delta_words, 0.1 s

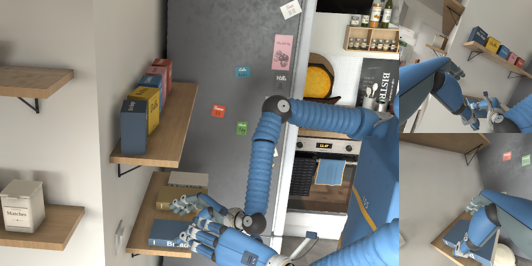R -38 925 1342, -81 59 4, -14 -26 96, 136, tips 26 -6 198, 37 156 200, 7 156 200, -22 157 194. L 111 768 1064, -21 42 88, 93 37 5, 154, tips 26 17 196, 37 -167 199, 7 -168 200, -22 -169 194. Camera 992, 2 38 92, 100 -5 0

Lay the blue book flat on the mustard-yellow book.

R left 5 down 17 tipaway 0 open 1t500500500i500500500m500500500r500500500 L right 0 tipaway 0
